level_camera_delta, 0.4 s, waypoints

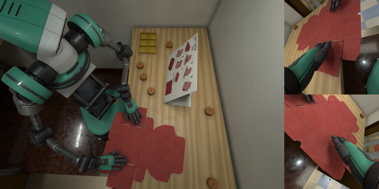R -235 976 -10, -17 99 -2, 98 17 4, 34, tips 55 104 75, 27 145 95, 5 159 94, -17 146 96, -40 122 85. L -118 976 304, -7 99 16, -42 -17 89, 34, tips 55 -104 74, 26 -146 95, 3 -160 93, -18 -147 95, -40 -122 85. Base. Camera 1758, -3 92 40, 100 3 0

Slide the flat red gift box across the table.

R506507479501488505483t500500500i499498502m499490513r499498502l500500500 L471506494503488502484t500500500i501501501m502509512r500502503 B500500500
